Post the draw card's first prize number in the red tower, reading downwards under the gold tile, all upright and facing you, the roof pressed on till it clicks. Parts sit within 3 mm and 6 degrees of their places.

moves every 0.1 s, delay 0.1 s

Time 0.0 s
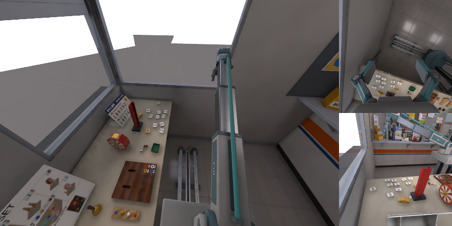C541 R597608460511599505531502405096e585560434

hold
R493503500501498499500
R483509500502495498500
R468517501504490497500
R454525501505486496495
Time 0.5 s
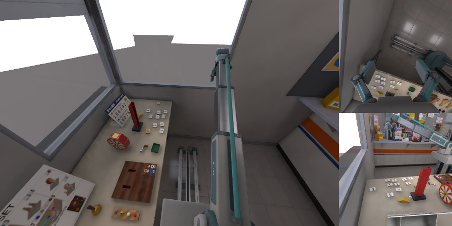C541 R594609460512599507533503406096e584560433

R444531501507484495500
R438534501507482494496
R435536500508481493500
R434536501508481493496
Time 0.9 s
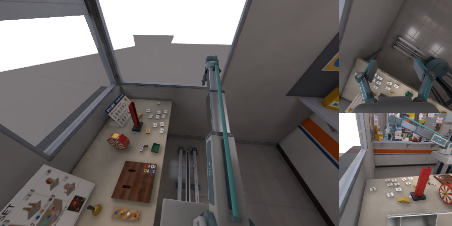C541 R578618461515598515549506413088e569569429

R434536501508480494500
R434536501508480494496
R435536501508480494500
R435537500508481494496
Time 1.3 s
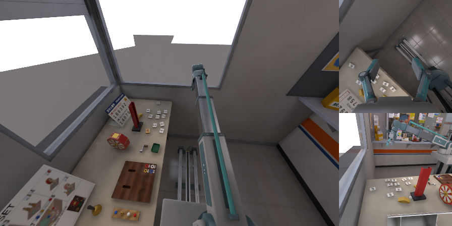C541 R558629461518595527566509425080e550580423

R435538501508481494500
R435538501508480494496
R435538501508480494500
R435538500508480494497
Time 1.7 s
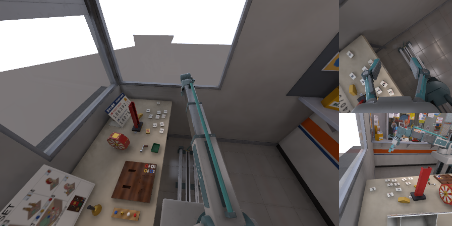C541 R538641462517591538580509441073e532592417

R435539500508480494500
R436540501508480494500
R436541501508480493500
R437542501508480494500
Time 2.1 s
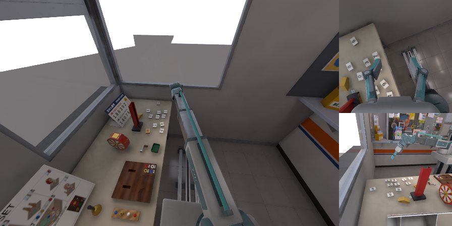C541 R519653463515586548591507460070e517605411

R437543500508481494500
R439544500508481494500
R442546500507482494500
R447548500506485495500
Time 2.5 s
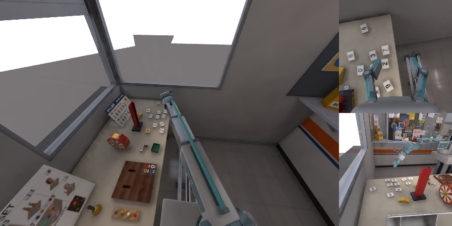C541 R500666463510581558598503480070e502618407

R457544500504490497500
R470538500
R482527500501497500500
hold
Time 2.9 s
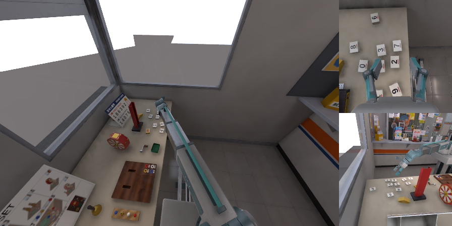C541 R487679463506578562600500490070e492632404

hold
hold
hold
hold
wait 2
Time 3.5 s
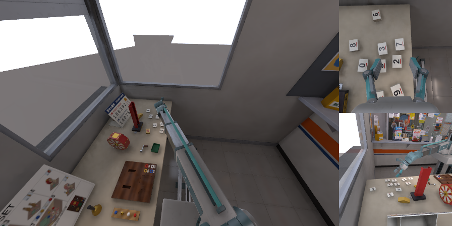C541 R485682463505578562600500491070e491635404

hold
R502510503500501500478
R503520506
R503531508
R503537508
R502538506500501500500
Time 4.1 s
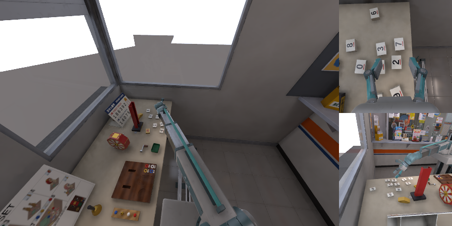C541 R486686465506578562600500491063e491639406

R502535504
R501530502
R501524500
R500516500
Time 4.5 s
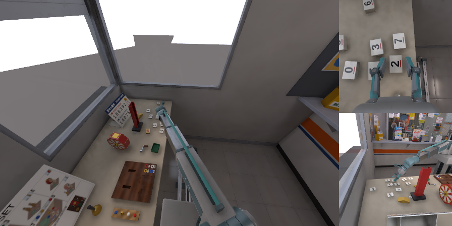C541 R487697466506578562599500490048e491649407

hold
R500503500
R500501500500500500474
hold
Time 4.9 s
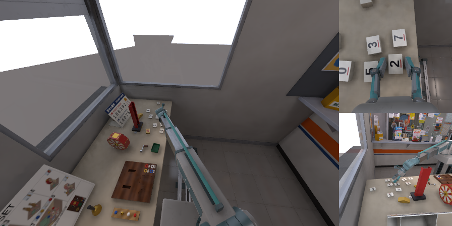C541 R487701466506578562599500490048e491652407

R500500500
hold
hold
hold
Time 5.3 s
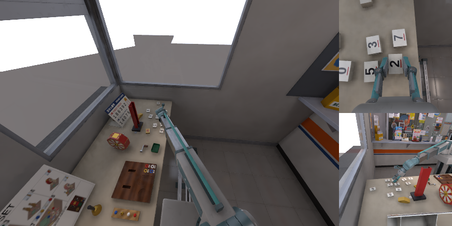C541 R487701466506578562599500490035e491652407

hold
hold
R500487499501500500500
R499474499503501502500
R496461497509505506500
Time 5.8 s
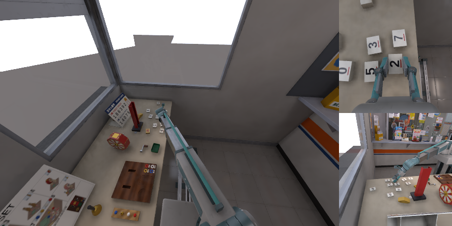C541 R487700466506578563599500490035e491652407

R493454495515509511500
R490451492520511515500
R487449489523512518500
R483449486523510521500
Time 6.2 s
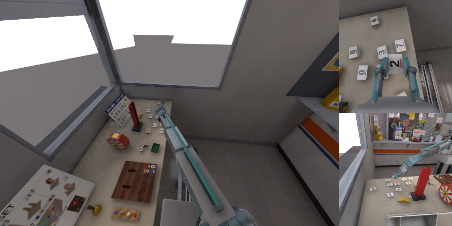C541 R485686465505568573598513482035e491645401

R480450484523508523500
R478451482522506525500
R476451480521503526500
R474451479519501528500
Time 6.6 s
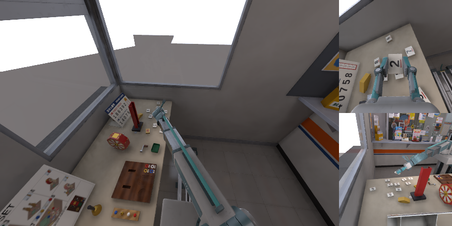C541 R479671460498549587590540480035e490640389

R473452478517498529500
R471452477515496530500
R469453476513493530500
R468454475511491530500
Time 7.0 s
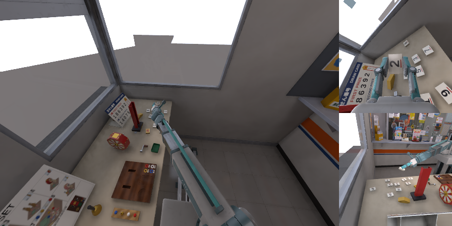C541 R471656454485530594574567490035e489637378

R467455475509489530500
R465456474506487530500
R464458474504485529500
R466463477502485526500
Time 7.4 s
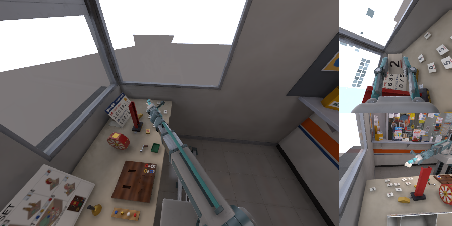C541 R460642446468514594550587504035e489633371

R470469480500486521500
R474474483499487518500
R472474482496486517500
R465472480493483518500
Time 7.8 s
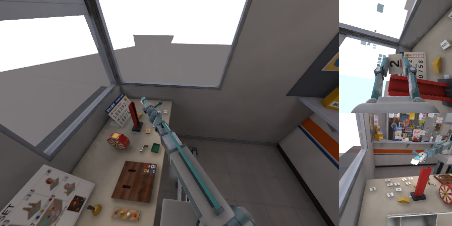C541 R451633440453503588527596511035e489630367

R458473478490480519500
R452476479488479519500
R455483483489482515500
R461490489492487510500
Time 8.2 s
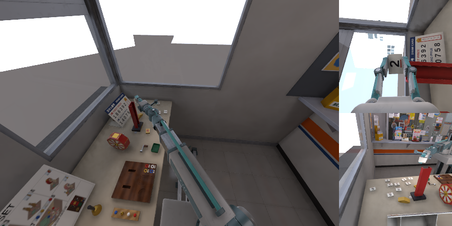C541 R439625434436500577506600505035e487625367

R471497494495492505500
hold
hold
R497500500500499500500
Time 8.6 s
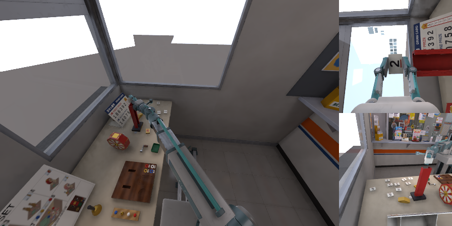C541 R430623432430500571500600500035e482623369

R499500500
hold
hold
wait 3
R500508500500501500500
